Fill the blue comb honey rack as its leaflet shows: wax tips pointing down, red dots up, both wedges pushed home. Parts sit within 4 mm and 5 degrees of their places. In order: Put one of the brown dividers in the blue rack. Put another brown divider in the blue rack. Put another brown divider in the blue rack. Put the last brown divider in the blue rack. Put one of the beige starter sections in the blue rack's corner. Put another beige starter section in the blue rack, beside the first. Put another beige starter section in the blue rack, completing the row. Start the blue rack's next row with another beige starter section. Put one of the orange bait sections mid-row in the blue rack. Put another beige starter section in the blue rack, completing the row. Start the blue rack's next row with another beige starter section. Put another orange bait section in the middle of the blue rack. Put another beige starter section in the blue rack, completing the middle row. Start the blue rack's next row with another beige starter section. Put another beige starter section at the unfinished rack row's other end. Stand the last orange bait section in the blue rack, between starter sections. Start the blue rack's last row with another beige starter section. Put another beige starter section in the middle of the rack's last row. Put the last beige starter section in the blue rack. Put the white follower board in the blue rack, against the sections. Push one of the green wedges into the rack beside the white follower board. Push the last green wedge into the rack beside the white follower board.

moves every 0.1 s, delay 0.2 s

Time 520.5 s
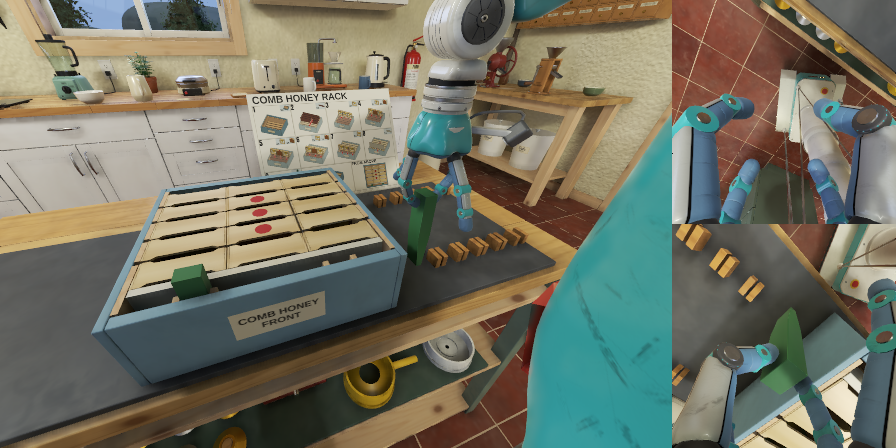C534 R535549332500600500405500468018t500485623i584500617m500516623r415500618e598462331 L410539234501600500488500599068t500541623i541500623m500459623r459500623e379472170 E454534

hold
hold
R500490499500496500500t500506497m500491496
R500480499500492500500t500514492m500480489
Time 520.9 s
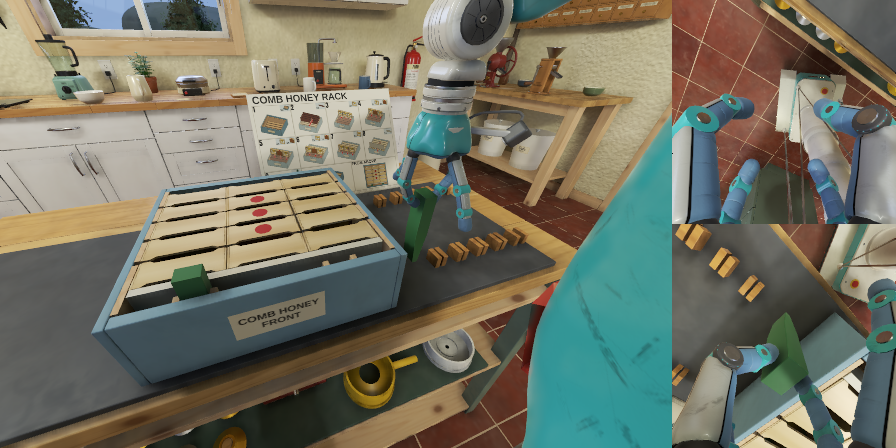C534 R534550332500600500405500468018t500485623i584500617m500516623r415500618e598462331 L410539234501600500488500599068t500541623i541500623m500459623r459500623e379472170 E454534

R500469500500487500500t500522486i498500501m500469479
R500461500500483500500t500524484i496500502m500467475r498500499
R500458499500482501500i495500503r499500499
R499459498500482500500i495500503
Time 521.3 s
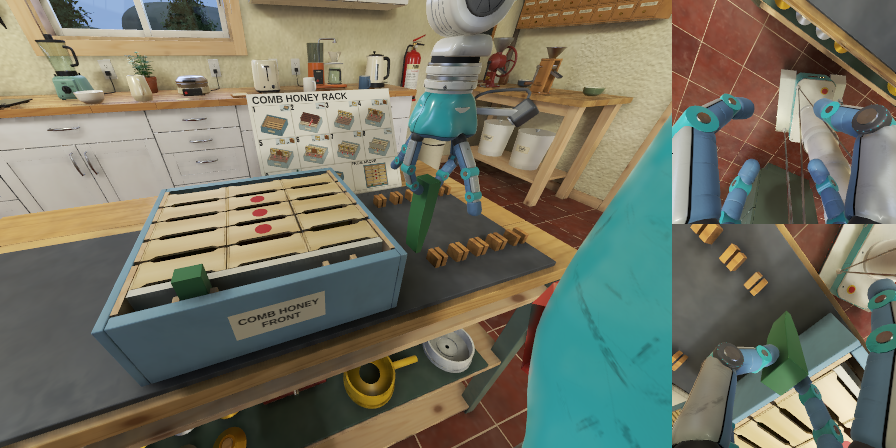C534 R534540332500600500411500454016t500486622i583500618m500515622r415500618e601456328 L410539234501600500488500599068t500541623i541500623m500459623r459500623e379472170 E454534

R495466496500482499500i496500502
R490475494499482499500i496500502r503500502
R486485491499483498500r505500503
R484492490499483496500
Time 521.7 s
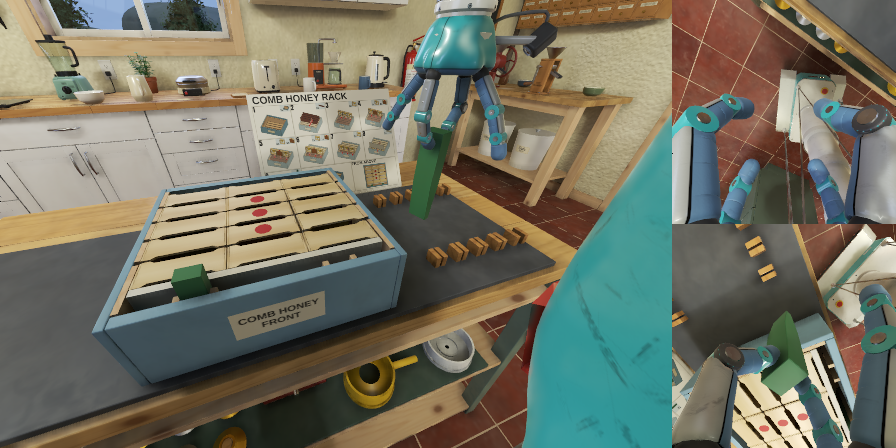C534 R533524331501600500428501431015t500486622i578500621m500515622r415500617e601452326 L410539234501600500488500599068t500541623i541500623m500459623r459500623e379472171 E454534

R481497489499482495500
R479499487499482495500e469514522
R478500485499482496500e466514520
R477500485499482496500r502500501
